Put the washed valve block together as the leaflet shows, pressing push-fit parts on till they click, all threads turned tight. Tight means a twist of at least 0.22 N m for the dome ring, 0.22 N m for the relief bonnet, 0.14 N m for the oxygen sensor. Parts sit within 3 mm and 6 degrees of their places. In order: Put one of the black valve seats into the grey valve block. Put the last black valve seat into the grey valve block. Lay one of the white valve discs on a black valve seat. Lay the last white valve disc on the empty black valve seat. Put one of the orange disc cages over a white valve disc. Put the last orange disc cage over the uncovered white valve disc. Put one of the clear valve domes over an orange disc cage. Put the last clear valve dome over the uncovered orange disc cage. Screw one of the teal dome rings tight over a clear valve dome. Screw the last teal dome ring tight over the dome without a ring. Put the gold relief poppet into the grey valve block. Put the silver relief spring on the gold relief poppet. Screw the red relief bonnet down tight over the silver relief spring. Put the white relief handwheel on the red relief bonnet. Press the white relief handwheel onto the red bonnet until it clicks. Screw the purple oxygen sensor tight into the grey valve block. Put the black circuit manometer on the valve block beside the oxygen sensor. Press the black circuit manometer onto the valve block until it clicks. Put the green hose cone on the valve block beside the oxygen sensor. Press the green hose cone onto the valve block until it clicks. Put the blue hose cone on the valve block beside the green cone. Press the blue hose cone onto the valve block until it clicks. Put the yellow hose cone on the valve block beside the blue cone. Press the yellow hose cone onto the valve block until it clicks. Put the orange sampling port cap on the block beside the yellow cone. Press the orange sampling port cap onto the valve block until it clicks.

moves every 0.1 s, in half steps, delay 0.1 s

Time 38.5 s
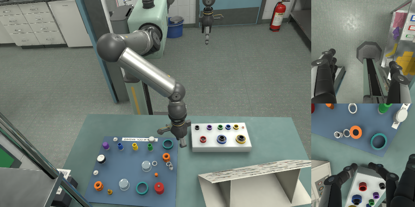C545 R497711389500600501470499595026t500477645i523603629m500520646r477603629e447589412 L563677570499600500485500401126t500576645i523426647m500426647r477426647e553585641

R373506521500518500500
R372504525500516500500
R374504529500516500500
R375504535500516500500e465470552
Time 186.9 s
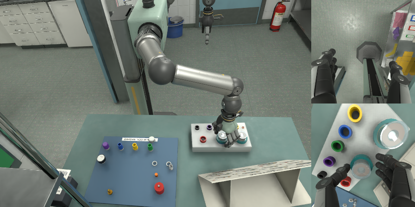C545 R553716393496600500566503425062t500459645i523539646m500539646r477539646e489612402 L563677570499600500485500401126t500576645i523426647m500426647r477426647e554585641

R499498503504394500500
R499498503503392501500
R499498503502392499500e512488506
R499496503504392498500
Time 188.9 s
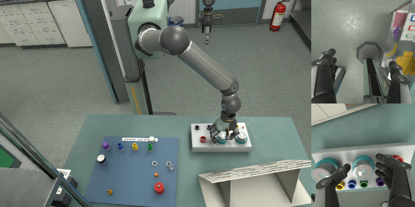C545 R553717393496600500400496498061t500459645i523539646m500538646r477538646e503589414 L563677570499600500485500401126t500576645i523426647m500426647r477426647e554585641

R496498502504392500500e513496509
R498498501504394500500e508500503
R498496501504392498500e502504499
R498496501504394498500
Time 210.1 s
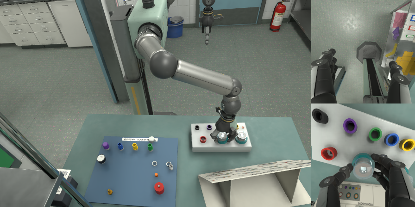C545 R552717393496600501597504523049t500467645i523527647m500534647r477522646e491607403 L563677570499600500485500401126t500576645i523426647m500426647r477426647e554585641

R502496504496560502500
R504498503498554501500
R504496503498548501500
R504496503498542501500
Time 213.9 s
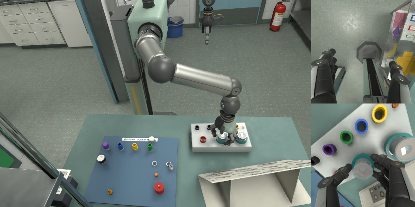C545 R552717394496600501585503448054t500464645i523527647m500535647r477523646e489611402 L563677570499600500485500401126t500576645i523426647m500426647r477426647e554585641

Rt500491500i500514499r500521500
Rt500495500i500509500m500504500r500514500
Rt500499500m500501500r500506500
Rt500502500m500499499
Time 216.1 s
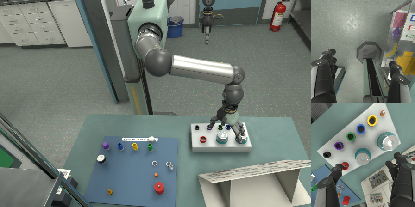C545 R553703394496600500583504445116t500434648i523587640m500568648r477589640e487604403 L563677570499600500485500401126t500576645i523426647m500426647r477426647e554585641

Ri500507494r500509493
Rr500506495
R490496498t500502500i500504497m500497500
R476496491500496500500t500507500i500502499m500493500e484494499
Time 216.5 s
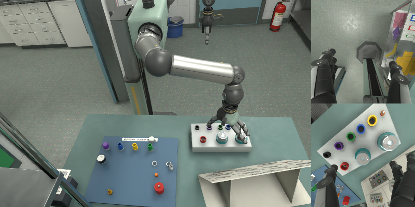C545 R553703394496600500583504445126t500425645i523601630m500574647r477602630e487604403 L563677570499600500485500401126t500576645i523426647m500426647r477426647e554585641

R456498486500486500500t500510500m500491500e469486499
R432498479499472498500t500511500m500490500e449480500
R416498473499462498500t500509500m500490500e438470505
R408498469500454500500t500507500m500490500e437460512
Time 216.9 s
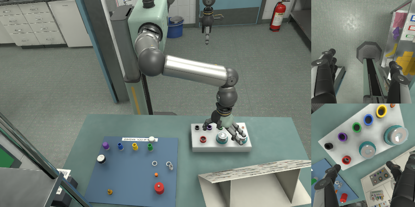C545 R544703390496600500589503454111t500435645i523603629m500564647r477602629e479602403 L563677570499600500485500401126t500576645i523426647m500426647r477426647e554585641

R404498466500452500500t500506500m500489500e439460516
R393504462500448500500t500506499m500489500e437458521
R380510457500442500500t500506499m500489500e434460525
R371514457500438500500t500507499m500489500e438462527
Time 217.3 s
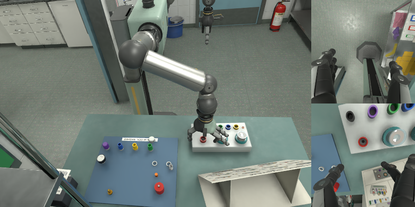C545 R524703382498600499599502489090t500443646i523603629m500551647r477602629e464593406 L563677570499600500485500401126t500576645i523426647m500426647r477426647e554585641

R371514457500436500500t500508500m500488500
R373514456500436500500t500508500m500488500
R373514456500436500500t500509500m500488500
R376514457500436500500t500509500m500489500
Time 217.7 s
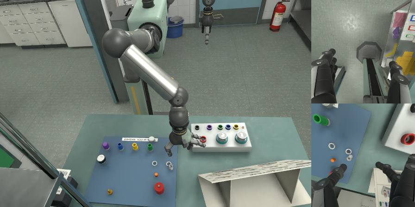C545 R497706372499600498593502536069t500451645i523603629m500537647r477602629e453585412 L563677570499600500485500401126t500576645i523426647m500426647r477426647e554585641

R375516455500436500500t500509500m500488500
R377514455499436498500t500509500m500494500
R374514454499436498500t500510500m500494500
R375514455500436500500t500511500m500496500
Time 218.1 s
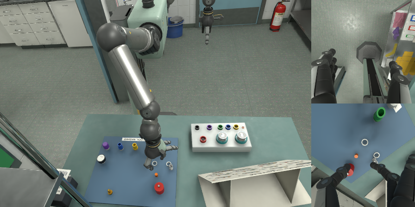C545 R470710362500600499566501575046t500460645i523603629m500524647r477602629e449582415 L563677570499600500485500401126t500576645i523426647m500426647r477426647e554585641

R377514456500436500500t500512500
R377514455500436500500t500512500
R377514455499438498500t500504499i500499501m500492498r500499501
R383514458499440498500t500501500i500499500m500500499r500501500
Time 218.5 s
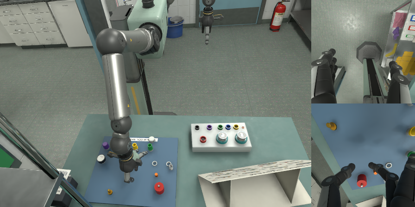C545 R443712352500600500524500597030t500473645i523603629m500521647r477602629e448587413 L563677570499600500485500401126t500576645i523426647m500426647r477426647e554585641

R396512463498446501500t500503500m500501500
R416512471498462501500i500501499
R437514479498482501500i500502498
R462518489498494501500
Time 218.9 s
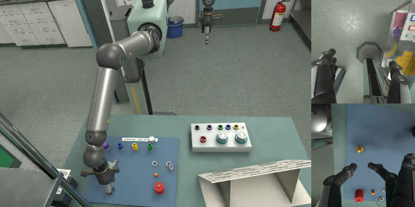C545 R422715344500600500487500599026t500475645i523599632m500519646r477603629e445598408 L563677570499600500485500401126t500576645i523426647m500426647r477426647e554585641

R483518497i500504496
R496512500i500504496
hold
hold
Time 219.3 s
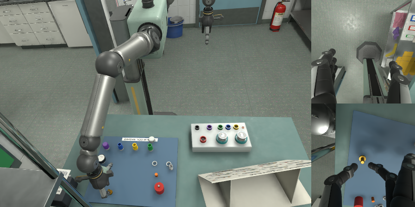C545 R415719342500600500482500598025t500477645i523599632m500520646r477603629e443604407 L563677570499600500485500401126t500576645i523426647m500426647r477426647e554585641

hold
hold
hold
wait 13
R496512502499498498500
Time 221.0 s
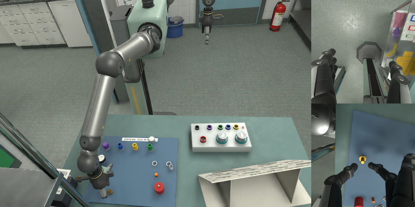C545 R416719342499600500482500598025t500477645i523599632m500520646r477603629e443604407 L563677570499600500485500401126t500576645i523426647m500426647r477426647e554585641

R496524500
R498526501
R498520501
R499510503500502500500
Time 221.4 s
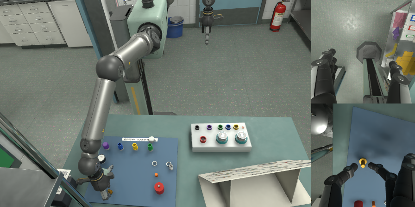C545 R415724342500600500481500598025t500478645i523599632m500520646r477603629e442607406 L563677570499600500485500401126t500576645i523426647m500426647r477426647e554585641

hold
R497498504500500500500
Rt500502500i500504497m500499500
Rt500505500m500495500
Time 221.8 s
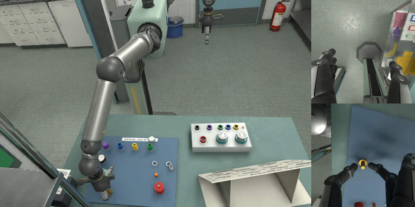C545 R415725342500600500482500598025t500478645i523599632m500520646r477603629e442609406 L563677570499600500485500401126t500576645i523426647m500426647r477426647e554585641

Rt500505500
Rt500505500m500495500
Rt500505500m500495500
Rt500505500m500495500
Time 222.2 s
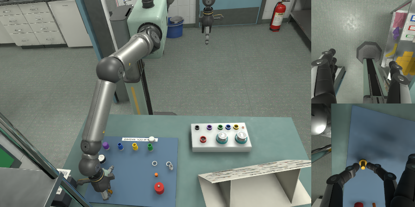C545 R415725342500600500482500598014t500483645i523602629m500515647r477603629e442609406 L563677570499600500485500401126t500576645i523426647m500426647r477426647e554585641

Rt500505500m500495500
Rt500503500m500498500
Rt500503499i500499501m500495498r500498501
Rt500506497i500496504m500490495r500495504
Ri500494505r500494505
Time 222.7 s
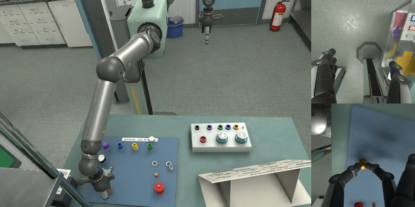C545 R415725342500600500482500598009t500486645i523602629m500512647r477602629e442609406 L563677570499600500485500401126t500576645i523426647m500426647r477426647e554585641

Rt500507497i500494505m500489496r500494505
Ri500494505r500494505
Ri500494505r500493505
Ri500493505r500493504
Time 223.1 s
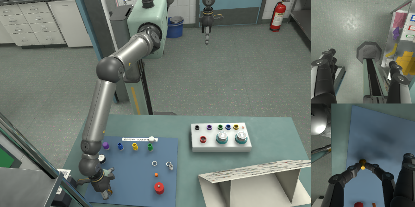C545 R415725342500600500482500598007t500486645i523595636m500511647r477594636e442609406 L563677570499600500485500401126t500576645i523426647m500426647r477426647e554585641

R499494503r500493504
R507484506r500493504
R519474511i500497502r500493504
R542474522i500497502r500493504
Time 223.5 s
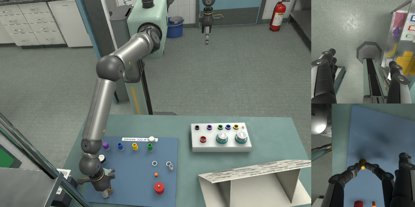C545 R416724342500600500482500598007t500486645i523589640m500511647r477587640e442607406 L563677570499600500485500401126t500576645i523426647m500426647r477426647e554585641

R565478535r500493503
R590480546
R605480552
R613480557
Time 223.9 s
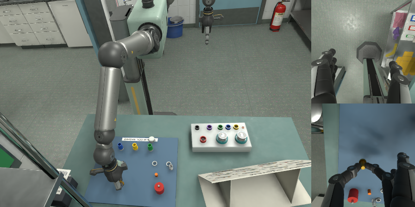C545 R433719350500600499482501598007t500486645i523587641m500511647r477578645e448595408 L563677570499600500485500401126t500576645i523426647m500426647r477426647e554585641

R614480559
R613480557502498499500
R616480558
R614480559501500502500
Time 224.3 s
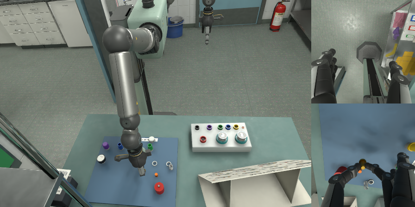C545 R458716361500600500482500598007t500486645i523587641m500511647r477578645e454584413 L563677570499600500485500401126t500576645i523426647m500426647r477426647e554585641

R614480559
R615478556
R613478557e532484507
R613480557500498500500e537488504
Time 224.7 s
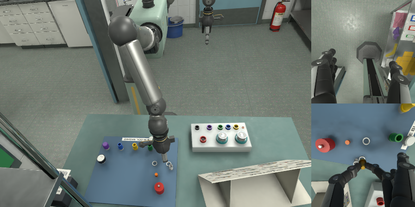C545 R484712373500600500482500598007t500486645i523587642m500511647r477578645e460578416 L563677570499600500485500401126t500576645i523426647m500426647r477426647e554585641

R612480558e538496500
R614480559e539500497
R613480557
R604482550
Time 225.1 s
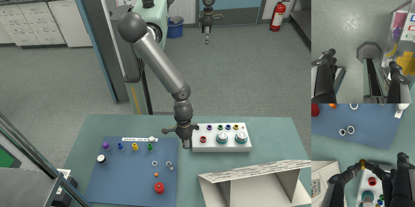C545 R509708386499600500482500598007t500486645i523587642m500511647r477578645e468576416 L563677570499600500485500401126t500576645i523426647m500426647r477426647e554585641

R590484546
R571490537
R551498529
R527508516
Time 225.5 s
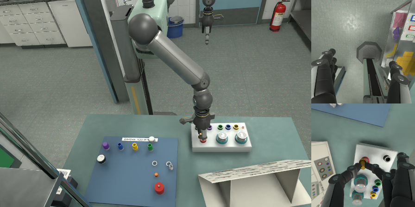C545 R528706394500600500482500598007t500486645i523587642m500511647r477578645e477578415 L563677570499600500485500401126t500576645i523426647m500426647r477426647e554585641

R510514506
R501510502
hold
hold
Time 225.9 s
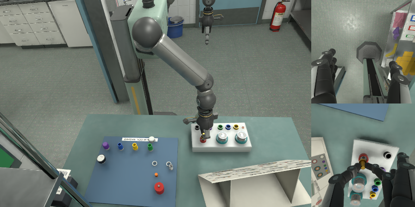C545 R530709395500600500482500598007t500486645i523587642m500511647r477578645e480580413 L563677570499600500485500401126t500576645i523426647m500426647r477426647e554585641

hold
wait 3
R497498504
R498500505506500499500
R498504505
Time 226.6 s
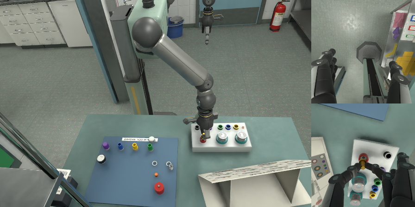C545 R530709395500600500482500598007t500486645i523587642m500511647r477578645e480580413 L563677570499600500485500401126t500576645i523426647m500426647r477426647e554585641

R497508504504500498500
R496508502
R498508501500500500500
R499508503
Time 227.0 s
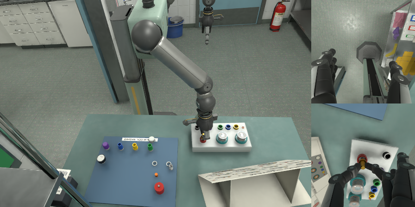C545 R530711396501600504482496598007t500486645i523587642m500511647r477578645e479582412 L563677570499600500485500401126t500576645i523426647m500426647r477426647e554585641

R499508503
R498508501
R496508502
R497508504e511504499
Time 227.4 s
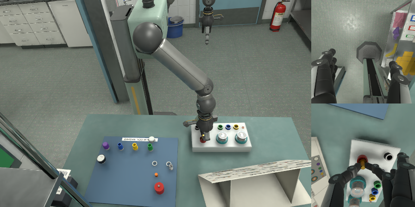C545 R530713396500600504482496598007t500486645i523587642m500511647r477578645e480584411 L563677570499600500485500401126t500576645i523426647m500426647r477426647e554585641

R497508504
R499508503
R499508503
R499496503
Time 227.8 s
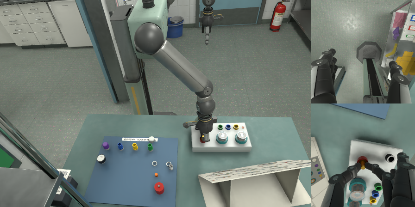C545 R530715396500600503482497598007t500487644i523587642m500511647r477578645e481584411 L563677570499600500485500401126t500576645i523426647m500426647r477426647e554585641

hold
R498498501
hold
hold
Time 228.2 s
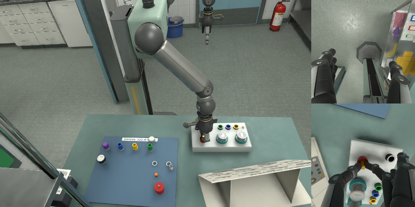C545 R530715396500600504482497598007t500487644i523587642m500511647r477578645e481585411 L563677570499600500485500401126t500576645i523426647m500426647r477426647e554585641

hold
Rt500504499m500492497
R499498503t500501500m500498500
Rt500499500m500501500
